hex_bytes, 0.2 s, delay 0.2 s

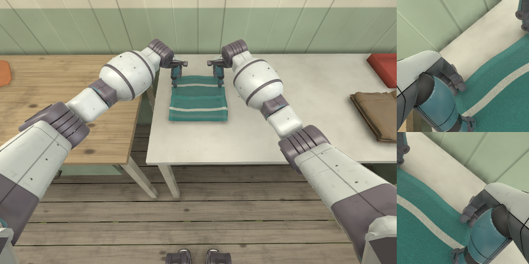R 106 671 748, 0 100 -4, -13 4 99, 55, tips 21 20 153, 30 96 155, 6 96 154. L -116 672 748, -1 100 -4, -13 -4 -99, 56, tips 21 -20 153, 30 -96 155, 6 -96 154. Base. Head 0 58. Camera 705, 0 85 53, 100 0 0

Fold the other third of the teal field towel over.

7F18D47E88008008008898008008008008008008008008007E67297F1800800800868800800800800800800800800800800800800800800
